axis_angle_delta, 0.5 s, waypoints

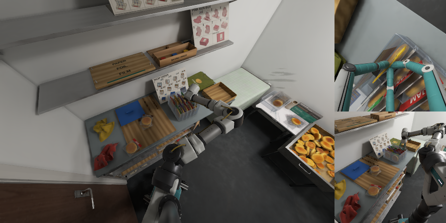R 22 -832 136, -12 -31 -94, 52 79 -33, 2, tips 0 -8 199, 5 5 199, -6 3 198. Base. Head -68 56. Camera 13 -78 1053, 21 -51 -83, -93 -37 0

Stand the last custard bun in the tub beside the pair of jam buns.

position: 0.0 0.0 0.0; gripper: 2.0; thumb: 0.0 -0.8 0.0; index: 0.9 0.3 0.1; middle: -0.8 0.5 0.1
base: 0.0 0.0 0.0
head: 0.1 0.0
